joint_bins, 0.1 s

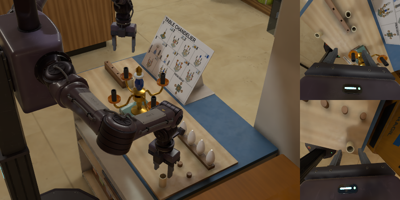R joints 103 85 -127 113 -67 -8 95, 352 -405 895, 0 0 -100, 35 -94 0, 52. L joints 119 39 -122 96 -72 25 15, 504 200 1058, -5 -8 -100, 77 -64 1, 78. Torso joints 794. Base. Camera -199 -1228 2022, 40 67 -62, 86 -50 1

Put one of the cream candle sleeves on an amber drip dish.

128 128 128 128 128 128 128 120 134 145 124 140 124 120 122 180 128 128 128 128
